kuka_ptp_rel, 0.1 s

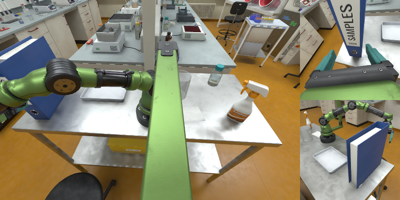R joints -36 59 -10 51 -85 104 -102, 563 130 170, 32 -82 -48, -93 -37 0, 94. Camera -15 420 548, 4 -69 -72, -100 -6 0

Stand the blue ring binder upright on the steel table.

PTP_REL {A1 0.27, A2 -2.59, A3 1.84, A4 2.62, A5 1.51, A6 -2.15, A7 0.39}
